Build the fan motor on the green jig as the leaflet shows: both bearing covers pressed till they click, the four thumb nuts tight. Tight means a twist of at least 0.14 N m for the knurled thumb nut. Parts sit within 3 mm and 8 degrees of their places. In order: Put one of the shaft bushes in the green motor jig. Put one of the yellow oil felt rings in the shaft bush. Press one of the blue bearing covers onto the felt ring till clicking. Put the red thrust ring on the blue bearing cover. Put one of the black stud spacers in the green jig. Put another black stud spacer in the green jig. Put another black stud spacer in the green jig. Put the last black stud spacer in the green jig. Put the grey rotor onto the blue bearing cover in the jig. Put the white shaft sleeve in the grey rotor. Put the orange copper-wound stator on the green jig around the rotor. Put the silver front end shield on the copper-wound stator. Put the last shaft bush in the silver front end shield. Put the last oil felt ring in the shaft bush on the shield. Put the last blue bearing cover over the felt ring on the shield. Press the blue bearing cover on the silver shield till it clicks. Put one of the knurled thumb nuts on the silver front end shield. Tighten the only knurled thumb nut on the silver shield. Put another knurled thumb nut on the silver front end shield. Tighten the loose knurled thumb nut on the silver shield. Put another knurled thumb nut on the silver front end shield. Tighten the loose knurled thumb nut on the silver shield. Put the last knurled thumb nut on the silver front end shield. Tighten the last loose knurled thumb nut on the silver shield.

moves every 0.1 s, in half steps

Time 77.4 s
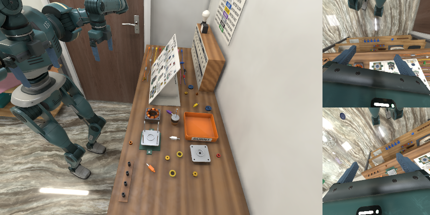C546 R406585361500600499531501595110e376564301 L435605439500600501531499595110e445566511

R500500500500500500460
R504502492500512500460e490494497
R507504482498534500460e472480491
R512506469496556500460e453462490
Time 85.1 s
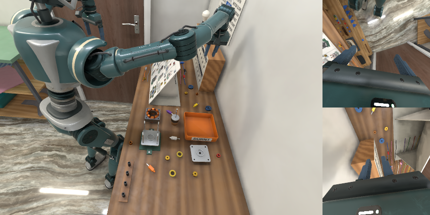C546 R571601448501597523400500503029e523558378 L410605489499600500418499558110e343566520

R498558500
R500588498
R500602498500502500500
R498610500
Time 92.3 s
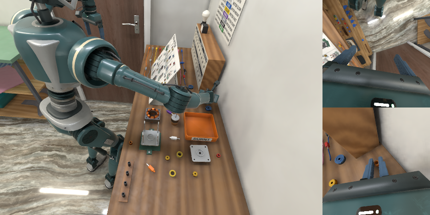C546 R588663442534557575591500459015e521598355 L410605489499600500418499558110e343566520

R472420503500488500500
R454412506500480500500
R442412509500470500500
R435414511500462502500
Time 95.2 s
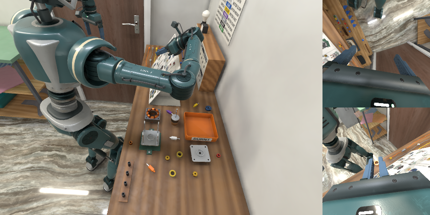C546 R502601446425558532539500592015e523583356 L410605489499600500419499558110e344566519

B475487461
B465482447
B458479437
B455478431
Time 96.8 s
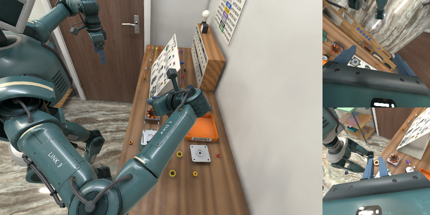C546 R497601355445558561574500567015e479583266 L431605432500600500450499587110e384566488

hold
R500522500
R500548500
R502574502
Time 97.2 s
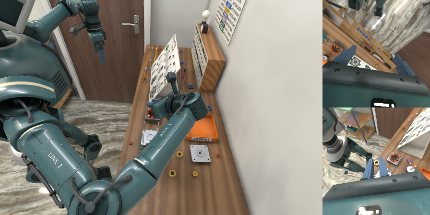C546 R497606355445558561574500567015e479584265 L431605432500600500450499587110e384566488

R502590504500498500500
R502598504
R502598502
R500598500
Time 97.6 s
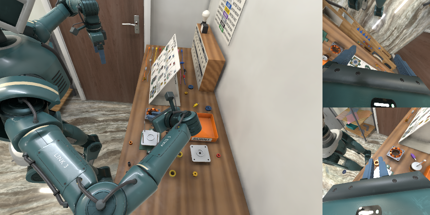C546 R497626356444557560573500568015e479589266 L431605432500600500450499587110e384566488

R500598500
R500596502e509522516
R500592500e509520516
R500574500
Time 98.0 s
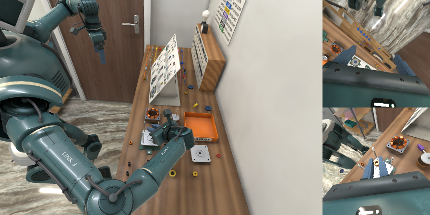C546 R497646357444557560573500568015e481594269 L431605432500600500450499587110e384566488

R500552498
R500526500
R500510500
hold
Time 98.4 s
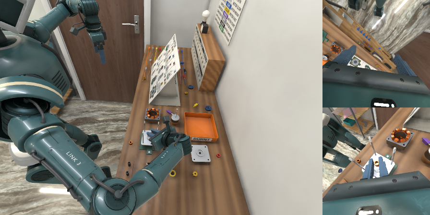C546 R497654357445557561574500568015e481597270 L431605432500600500450499587110e384566488

hold
R500510498
R500520496
R500520496
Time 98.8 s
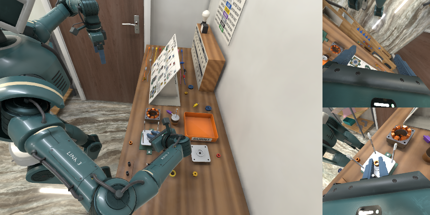C546 R497656356445557561574500568015e481598270 L431605432500600500450499587110e384566488

R500514498
R498508500498498500500
hold
R500500500500500500500
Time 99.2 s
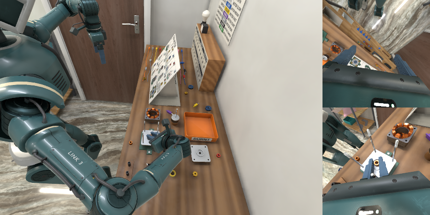C546 R497658356444557560573500568015e481598271 L431605432500600500450499587110e384566488

hold
R500500500500500500514
R500500500500500500509
hold
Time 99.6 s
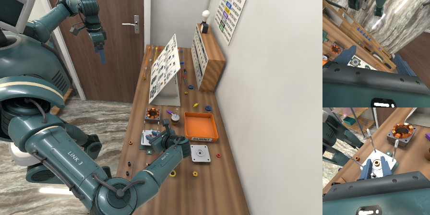C546 R497658356444557560573500568023e481598271 L431605432500600500450499587110e384566488

hold
hold
hold
R500474500
R500444500
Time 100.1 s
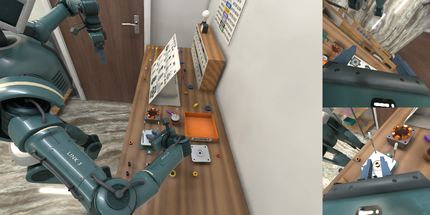C546 R497656356444557560573500568024e481598270 L431605432499600500450499587110e384566488

R502416502
R502400500
R502392500
R504398498498500498518
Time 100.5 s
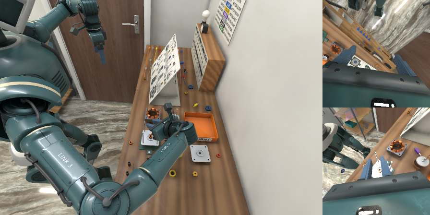C546 R497636356445558560573500568024e480592267 L431605432499600500450499587110e384566488

R520422491487500491500
R539450482477500479500
R566484469462498466500e519474521
R586512455452498456500e526472531
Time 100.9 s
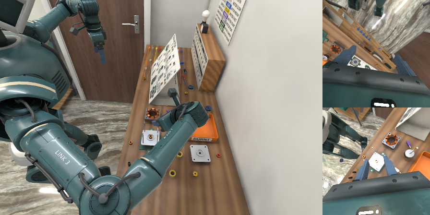C546 R508625350458579545573500568042e481586268 L431605432500600500450499587110e384566488

R594542451447500451500
R590566453447500451500
R580584456447500451500
R570592460449500453500
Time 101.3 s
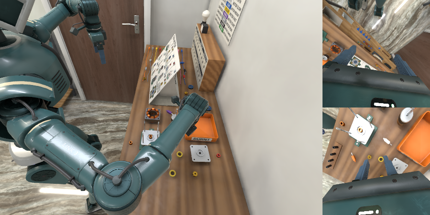C546 R524637342486598515574500568042e486584274 L431605432499600500450499587110e384566488

R551600471466498470500
R533600482487498487500
R517588489
R506566496
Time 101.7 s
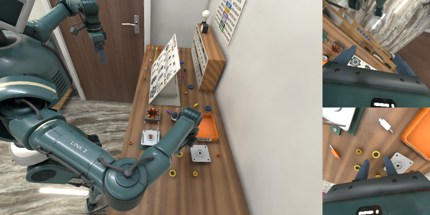C546 R533658337500600500573500568042e488589278 L431605432500600500450499587110e384566488

R500536500
hold
hold
hold
R498518500
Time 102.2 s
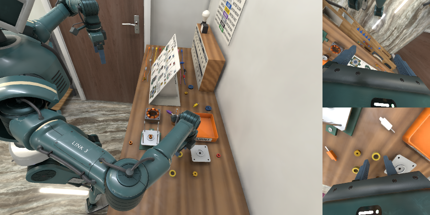C546 R533661337500600500573500568042e488591279 L431605432500600500450499587110e384566488

R498534500
R498538498
R500532500e504504508
R500520500
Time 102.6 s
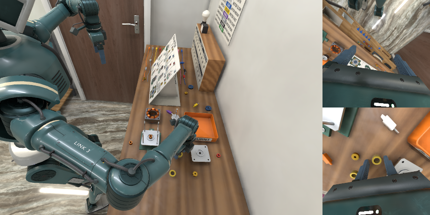C546 R532668337500600500573500568042e488593280 L431605432500600500450499587110e384566488

hold
hold
R500498500498500500474
R500500500
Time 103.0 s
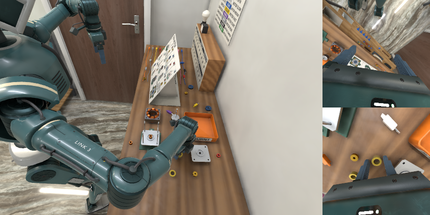C546 R532669337500600500573500568039e488593280 L431605432500600500450499587110e384566488

R500500500500500500500
hold
hold
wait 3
R500474500
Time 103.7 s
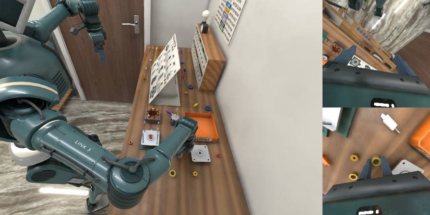C546 R532669337500600500573500568026e488593280 L431605432500600500450499587110e384566488

R498446500
R492422504
R484408509500498500500
R473404515500490502500
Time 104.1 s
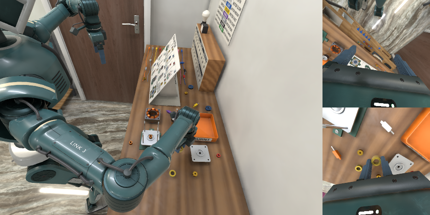C546 R531653338501600500573499569026e487588277 L431605432499600500450499587110e384566488

R461408520500482502500
R453412526500478500500
R447414529500476500500
R441420529498474502500
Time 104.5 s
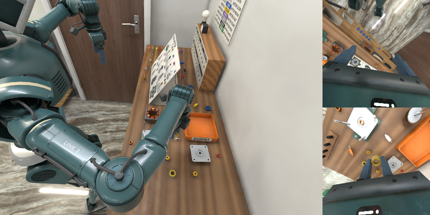C546 R521634343501600501562499579026e487583276 L431605432499600500450499587110e384566488

R438428531498472502500
R428450538500472502500e507478514
R420476542500472502500e509484518
R430504536500474502500
